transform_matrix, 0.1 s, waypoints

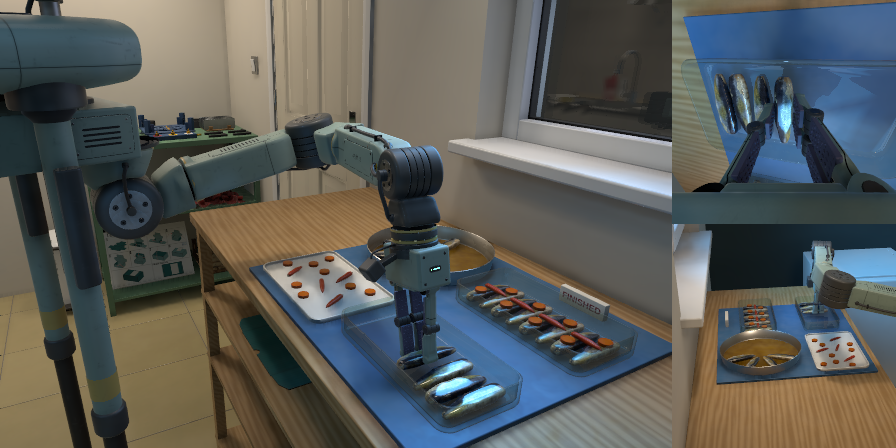R 430 -507 48, -5 -20 -98, 25 95 -21, 23. Base. Camera -75 -880 451, 63 70 -34, 74 -67 0
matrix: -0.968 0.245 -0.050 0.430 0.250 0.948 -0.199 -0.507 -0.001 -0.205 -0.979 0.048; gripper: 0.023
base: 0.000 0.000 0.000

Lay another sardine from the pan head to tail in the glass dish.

matrix: -0.969 0.244 -0.049 0.429 0.248 0.949 -0.196 -0.509 -0.002 -0.202 -0.979 0.041; gripper: 0.022
